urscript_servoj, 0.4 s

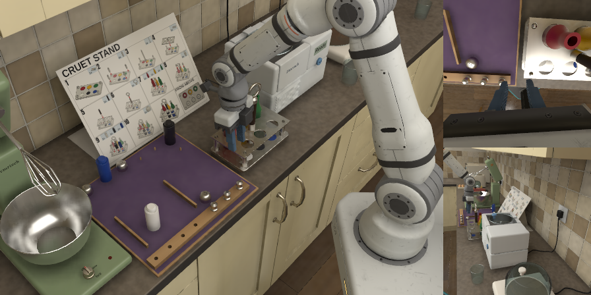R joints 37 23 116 0 47 -3, 410 -261 130, -10 6 -99, -55 -84 0, 32. Torso joints 580. Base. Camera 449 650 1011, 0 -71 -70, -100 -1 1
servoj([0.6380, 0.4084, 2.0278, -0.0066, 0.8208, -0.0538])
rq_move(180)
set_torso([0.580])
set_base([0.000, 0.000, 0.0000])

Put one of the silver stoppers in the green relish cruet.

servoj([0.5478, 0.4690, 2.1309, 0.0496, 0.7442, 0.1284])
